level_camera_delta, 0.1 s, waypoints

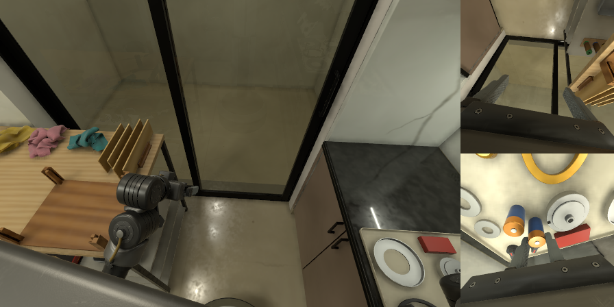R 783 702 141, 7 94 34, -98 -1 21, 32. L -168 574 358, 14 81 57, -97 0 24, 110. Base. Camera 770, 0 76 65, 100 0 0

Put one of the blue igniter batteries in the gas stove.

R492436501499501499493 L499500500 B500500500
